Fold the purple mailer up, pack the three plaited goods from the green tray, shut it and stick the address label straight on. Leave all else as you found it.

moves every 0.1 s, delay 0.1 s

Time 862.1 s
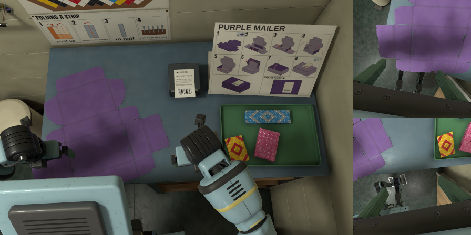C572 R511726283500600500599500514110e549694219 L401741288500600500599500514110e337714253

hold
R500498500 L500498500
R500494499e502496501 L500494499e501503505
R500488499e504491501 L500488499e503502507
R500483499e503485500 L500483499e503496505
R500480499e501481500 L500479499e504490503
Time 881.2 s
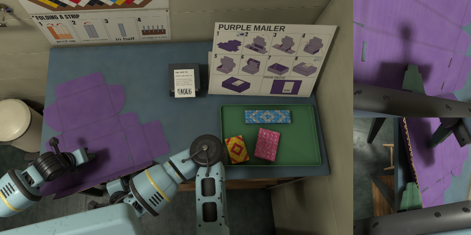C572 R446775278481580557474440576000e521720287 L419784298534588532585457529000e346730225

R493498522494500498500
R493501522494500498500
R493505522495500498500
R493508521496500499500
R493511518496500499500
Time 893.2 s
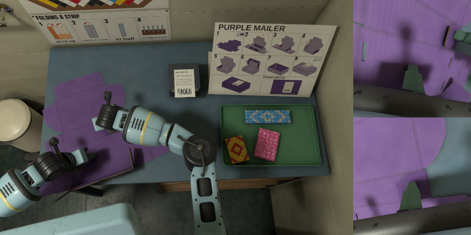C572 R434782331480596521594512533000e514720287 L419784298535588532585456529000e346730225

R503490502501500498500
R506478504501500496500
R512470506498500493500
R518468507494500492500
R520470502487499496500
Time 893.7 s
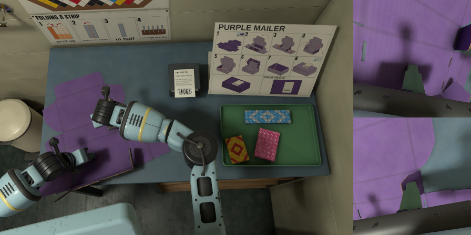C572 R438772332488597519594506533000e514714288 L419784298535588532585456529000e346730225

R518475494482498501500
R505484483488499507500
R492491474496501511500e525500499
R489496476500501510500
R492497485500500507500
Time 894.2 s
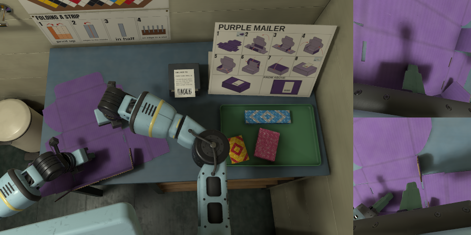C572 R441761323476597502592522532000e522710288 L419784298535588532585456529000e346730225

R496500493
hold
hold
hold
hold
R501501492502490498535
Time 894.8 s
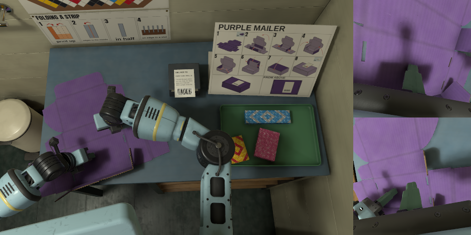C572 R440761321474597502591524532000e524711288 L419784298535588532585456529000e346730225

R502502482505479496500
R503502474507471494500
R504502469508466493500
R504501467508463492500e502493500
R505502467508463492500e501491500
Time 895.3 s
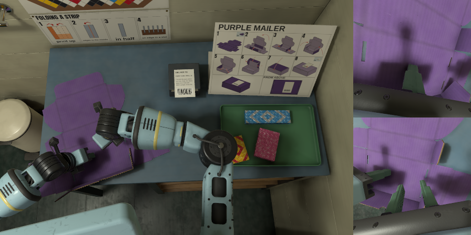C572 R442761306483599503561508579035e525709288 L419784298535588532585456529000e346730225

R504502467508463492500e500493500
R504502468508463492500e498494501
R504502471508463492500e496494501
R504503475507463493500e496494500
R505507475507466493500
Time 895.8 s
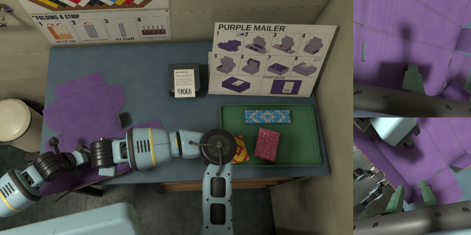C572 R444761290492599510502490599035e525706288 L419784298535588532585456529000e346730225

R506514476506471494500
R503519487503483497500
R500521500
R498522506
R498520507
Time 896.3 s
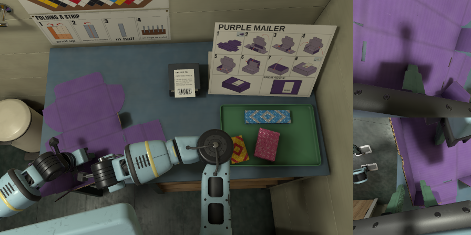C572 R445771283494599515467484593035e523709288 L419784298535588532585456529000e346730225

R497512508498500499500
R496504510495500498481
R497500509494500498500
R499501505495500498500
R501501500497500499500
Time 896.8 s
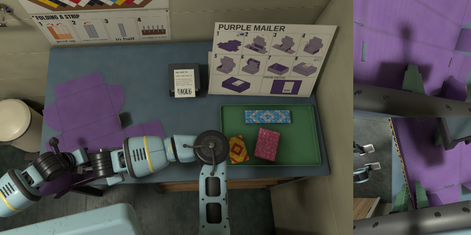C572 R444774286497600508467491594016e522711288 L419784298535588532585456529000e346730225

R502501496499500500484
R502501496
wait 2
R499501502
R499504502
R499507502
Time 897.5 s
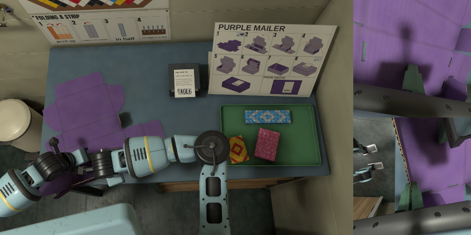C572 R445774285497600506468493594002e522712288 L419784298535588532585456529000e346730225

hold
R499508502
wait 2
R499510502 L500502498499500501500
R499511502 L499487496499500500500
L492471485496502500500
R500512502 L483461474493503500500
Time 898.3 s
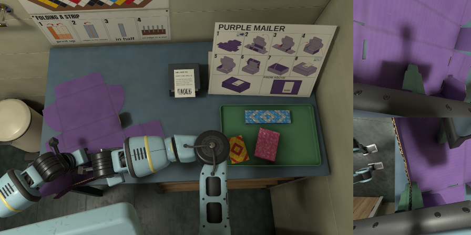C572 R445774285498600506468493594002e522712288 L419780296534589531586457529000e344727224

L478462465490503500500e476475484
L477467460489503500500e475478480
Re498501500 L480475454491503500500e475484476
L484483450493503500500e476489472
L489491447e477494469
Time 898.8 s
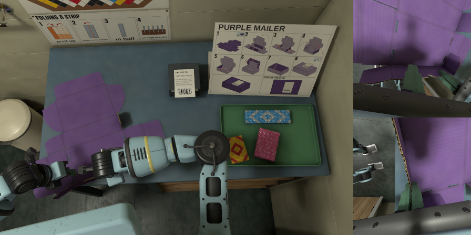C572 R445774285497600506468493594002e522711288 L409763277535592516587461530000e333718215

L494502448e479499468
L497523460
L497540479
L497545499
L495539512499500500500
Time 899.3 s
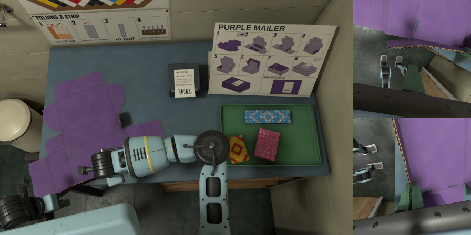C572 R445774285497600507468493594002e522711288 L406770255535593513588462530000e324721201

L487522515
L479507513
L477499516
L481499519500500499500e499494500
L487499523501500498500
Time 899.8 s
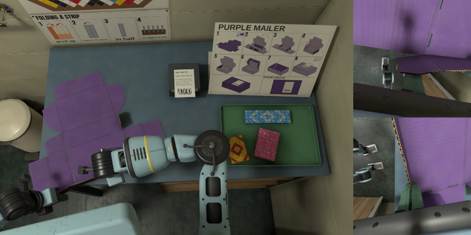C572 R445774285497600507468493594002e522711288 L397780262536593513587462530000e324724199

L492499526501500497500
L499499526500500497500
L505499526
L510499524500499501500
L515500521500500503500
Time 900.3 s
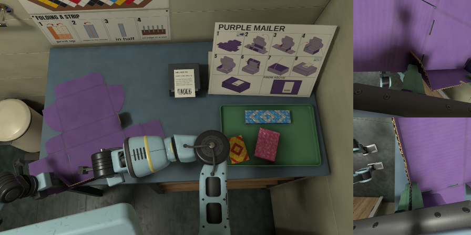C572 R445774285497600506468493594002e522711288 L396779274539591513586458530000e327725205

L519501516499500506500
L522501511498500507500
L524501505498500507500e519494524
L524502500498499507500e517493521
L519502497498500505500
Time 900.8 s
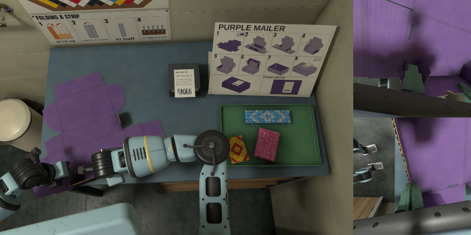C572 R445774285497600506468493594002e522711288 L407779280528595510590470531000e339722220

L512502496498500504500
L507501497
hold
L492501504500500498500
L481500509501500495500
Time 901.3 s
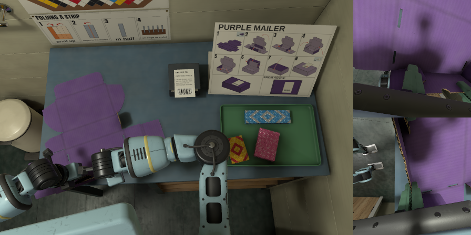C572 R445774285497600507468493594002e522711288 L413779279524597509591475532000e340722222

L475500508502500493500
L471500504502500494500
L460499506499500502500
L450498513496500510500
L451497527495500515500e509483515
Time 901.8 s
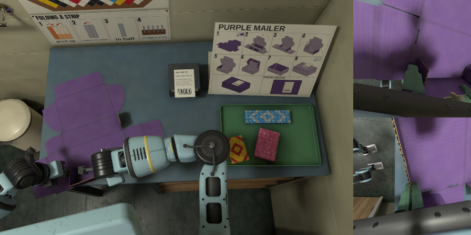C572 R445774285497600507468493594002e522711288 L395778282527596510590471532000e334721215

L457498539494500516500e522483528
L462497546495500516500e531485534
L465498545495500515500e536489534
L472498535496500511500e532492527
L482499524498500508500
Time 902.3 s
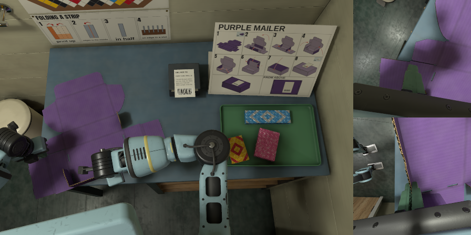C572 R445774285497600506468493594002e522711288 L373776302501600500594500533000e349715231

L491500513
L497501506500500502500
hold
hold
hold
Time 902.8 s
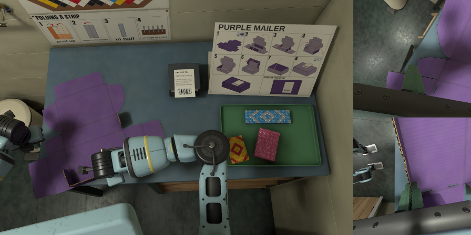C572 R445774285497600507468493594002e522711288 L370776307495600498594505533000e352714233

hold
L500502502
hold
L500502502
L499502502
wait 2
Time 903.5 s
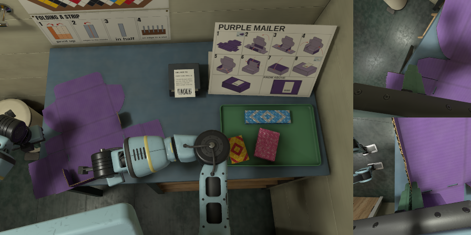C572 R445774285497600507468493594002e522711288 L370776307495600498594505533000e352714234

L499507501
R500513501 L499513501
L498518501
L498520501
L498517500
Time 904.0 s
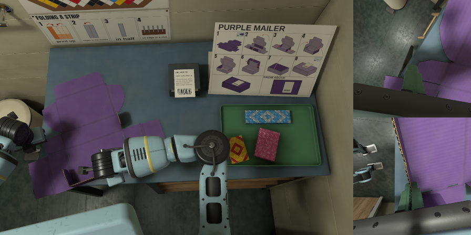C572 R445774285497600507468493594002e522711288 L369782307495600498594505533000e353716234

L499511501
L499508501
L500507501
hold
R499514502
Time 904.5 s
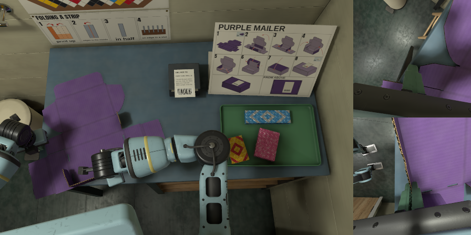C572 R445774285497600507468492594002e522711288 L369786307495600499594505533000e353719233

hold
hold
L502505502
L504504503
L506504503
L508504504
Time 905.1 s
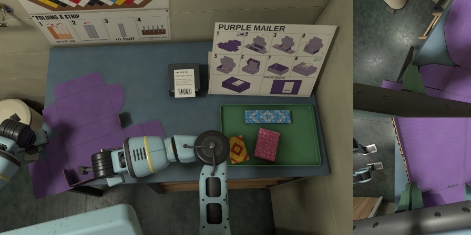C572 R445774285497600507468493594002e522711288 L369786307495600498594506533000e354719234

L507503504500500498500
L506501503501500496500
L504500503503500492500
L504498503505500486500
L504496502506501482500
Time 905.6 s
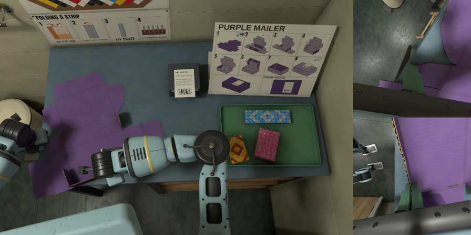C572 R445774285497600507468493594002e522711288 L371785307502600501594498534000e351720231

L504494502507501480500e480505484
L505493502507500479500
R500514501 L506493502507500478500
L508492503507501477500
L511491504507501478500
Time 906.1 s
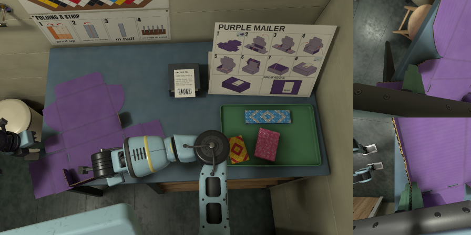C572 R445774285497600507468493594002e522711288 L371782308534593513588463531000e343724224

L515491505506500481500
L520493507505500486500
L523495508504499495500
L519494508503497505500
L518494508502496512500
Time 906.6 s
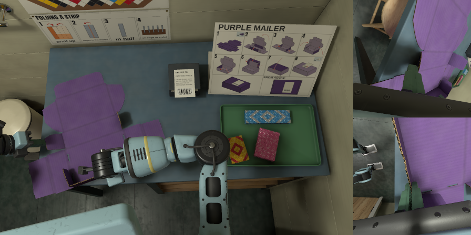C572 R445774285497600507468493594002e522711288 L380777310557579523575439526000e341729221

L519496508502495515500e501484507
L520499508503495516500e503483509
L520502508503496517500
L520506508502496518500
L518510508501497517500
